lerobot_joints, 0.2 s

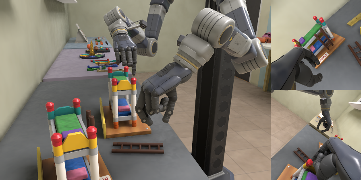R joints -29 37 -4 78 38 -79 -38, 450 176 227, -4 22 -97, 22 95 21, 0, tips 21 44 80, 17 49 125, 6 43 74, -10 40 66, -22 39 59. L joints 65 46 -41 71 53 -78 -40, 524 462 185, 0 0 -100, -96 29 0, 25, tips 15 -27 124, 23 -67 126, 7 -67 125, -10 -40 66, -21 -39 59. Torso joints 633. Base. Camera 796 898 426, -42 -85 -32, -90 44 -1
{"right_j1.pos": -29.4, "right_j2.pos": 37.0, "right_j3.pos": -3.7, "right_j4.pos": 77.8, "right_j5.pos": 38.0, "right_j6.pos": -79.4, "right_j7.pos": -37.7, "right_grip.pos": 0, "right_thumb_x.pos": 20.8, "right_thumb_y.pos": 44.0, "right_thumb_z.pos": 80.4, "right_index_x.pos": 17.0, "right_index_y.pos": 48.9, "right_index_z.pos": 124.9, "right_middle_x.pos": 6.2, "right_middle_y.pos": 43.4, "right_middle_z.pos": 74.5, "right_ring_x.pos": -9.9, "right_ring_y.pos": 40.0, "right_ring_z.pos": 66.2, "right_little_x.pos": -22.1, "right_little_y.pos": 39.0, "right_little_z.pos": 59.5, "left_j1.pos": 64.8, "left_j2.pos": 45.6, "left_j3.pos": -41.3, "left_j4.pos": 71.3, "left_j5.pos": 53.0, "left_j6.pos": -77.9, "left_j7.pos": -39.9, "left_grip.pos": 26, "left_thumb_x.pos": 14.7, "left_thumb_y.pos": -27.1, "left_thumb_z.pos": 124.5, "left_index_x.pos": 23.4, "left_index_y.pos": -67.1, "left_index_z.pos": 125.7, "left_middle_x.pos": 6.7, "left_middle_y.pos": -67.2, "left_middle_z.pos": 125.0, "left_ring_x.pos": -10.1, "left_ring_y.pos": -40.3, "left_ring_z.pos": 65.9, "left_little_x.pos": -21.2, "left_little_y.pos": -39.5, "left_little_z.pos": 59.4, "t1.pos": 632.5, "forward.pos": 0.0, "left.pos": 0.0, "turn_left.pos": 0.0}

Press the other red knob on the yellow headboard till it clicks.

{"right_j1.pos": -29.5, "right_j2.pos": 37.1, "right_j3.pos": -3.8, "right_j4.pos": 77.7, "right_j5.pos": 38.0, "right_j6.pos": -79.3, "right_j7.pos": -37.7, "right_grip.pos": 0, "right_thumb_x.pos": 21.5, "right_thumb_y.pos": 43.8, "right_thumb_z.pos": 80.4, "right_index_x.pos": 16.8, "right_index_y.pos": 47.1, "right_index_z.pos": 124.2, "right_middle_x.pos": 6.5, "right_middle_y.pos": 43.7, "right_middle_z.pos": 74.9, "right_ring_x.pos": -9.9, "right_ring_y.pos": 40.0, "right_ring_z.pos": 66.8, "right_little_x.pos": -22.3, "right_little_y.pos": 39.0, "right_little_z.pos": 59.3, "left_j1.pos": 64.7, "left_j2.pos": 45.5, "left_j3.pos": -41.3, "left_j4.pos": 71.2, "left_j5.pos": 52.9, "left_j6.pos": -77.8, "left_j7.pos": -40.0, "left_grip.pos": 26, "left_thumb_x.pos": 14.8, "left_thumb_y.pos": -26.6, "left_thumb_z.pos": 124.5, "left_index_x.pos": 23.9, "left_index_y.pos": -67.6, "left_index_z.pos": 125.8, "left_middle_x.pos": 6.7, "left_middle_y.pos": -67.2, "left_middle_z.pos": 125.0, "left_ring_x.pos": -10.1, "left_ring_y.pos": -40.3, "left_ring_z.pos": 65.7, "left_little_x.pos": -20.9, "left_little_y.pos": -39.5, "left_little_z.pos": 59.4, "t1.pos": 632.8, "forward.pos": -0.1, "left.pos": 0.0, "turn_left.pos": 0.0}
